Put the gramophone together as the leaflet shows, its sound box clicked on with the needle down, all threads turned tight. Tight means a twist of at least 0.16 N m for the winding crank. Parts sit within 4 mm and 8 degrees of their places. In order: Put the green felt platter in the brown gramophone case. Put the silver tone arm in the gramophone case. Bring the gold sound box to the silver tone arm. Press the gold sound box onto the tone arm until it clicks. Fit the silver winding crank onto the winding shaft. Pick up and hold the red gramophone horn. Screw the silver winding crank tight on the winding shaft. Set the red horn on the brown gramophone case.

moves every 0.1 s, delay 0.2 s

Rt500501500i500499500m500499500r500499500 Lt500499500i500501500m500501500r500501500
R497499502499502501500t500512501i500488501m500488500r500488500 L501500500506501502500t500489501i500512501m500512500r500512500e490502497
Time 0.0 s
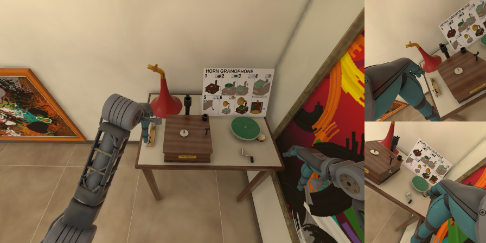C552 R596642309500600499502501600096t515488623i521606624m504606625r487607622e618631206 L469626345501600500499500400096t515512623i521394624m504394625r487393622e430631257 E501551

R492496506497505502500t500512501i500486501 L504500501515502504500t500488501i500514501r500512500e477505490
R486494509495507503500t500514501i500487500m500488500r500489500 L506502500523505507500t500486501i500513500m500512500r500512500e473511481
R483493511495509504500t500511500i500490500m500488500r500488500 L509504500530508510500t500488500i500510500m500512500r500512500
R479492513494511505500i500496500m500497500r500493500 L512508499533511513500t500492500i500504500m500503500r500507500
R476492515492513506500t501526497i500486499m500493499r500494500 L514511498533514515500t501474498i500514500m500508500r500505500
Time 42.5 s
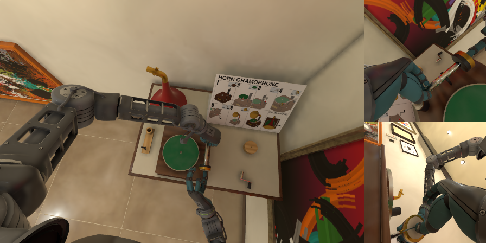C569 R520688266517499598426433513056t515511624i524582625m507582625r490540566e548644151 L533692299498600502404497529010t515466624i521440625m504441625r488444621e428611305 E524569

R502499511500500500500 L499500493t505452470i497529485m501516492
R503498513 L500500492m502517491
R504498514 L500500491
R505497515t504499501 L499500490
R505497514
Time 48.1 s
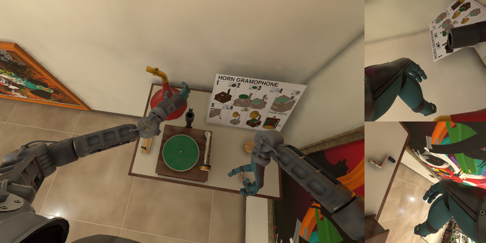C569 R560687256432566469562529427066t515506625i524587625m507587625r490540566e612607217 L497666351497531595405529488066t515494624i521413626m504412625r487413621e394632268 E524569

R526542510522489477500 L493519515504484512500
R525543510521490478500 L493518514503486511500
R523541509520491479500 L494516513503488509500
R520537508518492482500 L494514511503489508500
R516531505515493486500 L495511509502491507500
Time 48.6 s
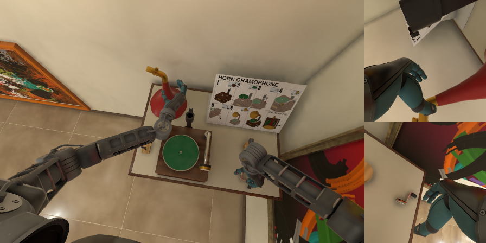C569 R576710263476597493588518456066t515506625i524587625m507587625r490540566e610610218 L491676360461518590409509459066t515494624i521413626m504412625r487413621e412640267 E524569

R511521503510496490500 L497508506501494504500
R505509502 L499503503501497502500
R502502501
R501500500500500500500
hold
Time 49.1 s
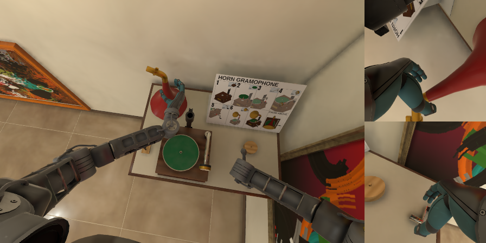C569 R583722266494599510594509467066t515506625i524587625m507587625r490540566e607614218 L489681363449511585415503448066t515494624i521413626m504412625r487413621e419642268 E524569

R497504498500498500500t500512500i500487500m500488500
R494511497500495500500
R492518497500494500500t500511500i500488500m500488500
R495522499t500510500i500495500m500495500
R499523500t500503500i500495500m500495500
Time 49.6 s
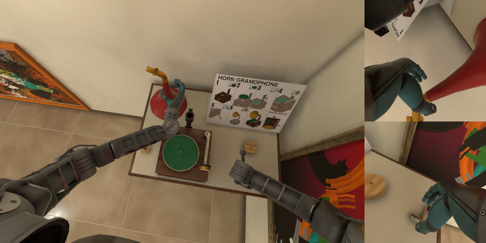C569 R582724265494599510595509470048t515515625i524577625m507578625r490540566e606615218 L489680363449511585415503448066t515494624i521413626m504412625r487413621e419642268 E524569

R501521500t500503500
R500515500t500504499
Rt501515497i499494499m499494498r500500498
Rt502523494i499490498m499491498r500500497
R498503500i499490498m499491498r500500497
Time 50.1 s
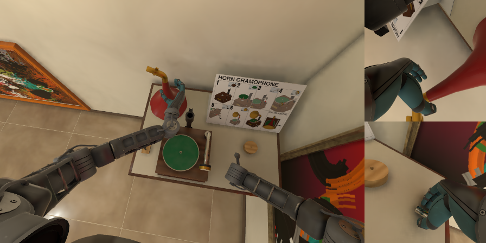C569 R581734265494599510596508473031t515523625i523569625m507569624r490540566e600620219 L489680363449511585415503448066t515494624i521413626m504412625r487413621e419642268 E524569

Rt499489502i501504501m500505502r500500502 L499500500
Rt499489503i501504501m501505502
Rt500501500i501500500m501500500r500500501
Rt501515496i500494499m500495499r500500497
Rt502520494i499492498m500492498
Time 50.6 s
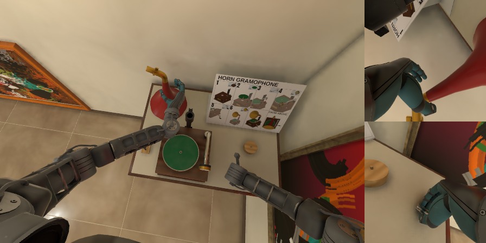C569 R581734265494599510596508473022t515528624i523566625m506565624r490540566e600620220 L489681363449511585415503448066t515494624i521413626m504412625r487413621e419642268 E524569

Ri499492498r500500497
Ri499492498m500493498r500500497
Ri499491498
Rt501513495m499493498r500500497
Rt501514495m499493498r500501497
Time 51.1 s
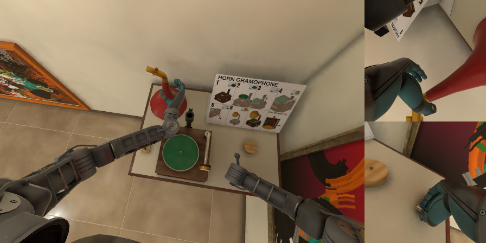C569 R581734265494599510596508473011t516537622i523564624m507562623r490540561e600620220 L489681363449511585415503448066t515494624i521413626m504412625r487413621e419642268 E524569

hold
hold
Rt501515495i499491498m500492498r500501498
R497503500
hold
hold
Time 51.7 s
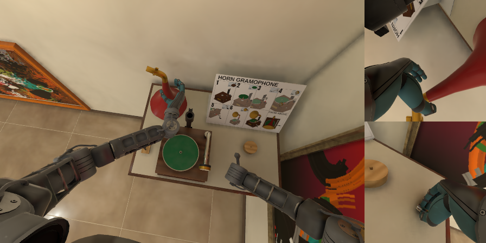C569 R581734265494599510596508473011t516537623i523563625m506562624r490542557e600620220 L489681363449511585415503448066t515494624i521413626m504412625r487413621e419642268 E524569

hold
Rr500501500
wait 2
R497488501500502503500
R498476503500505506500
R505479507501512511500t501516494i499491497m499490496
R506490510500519517500
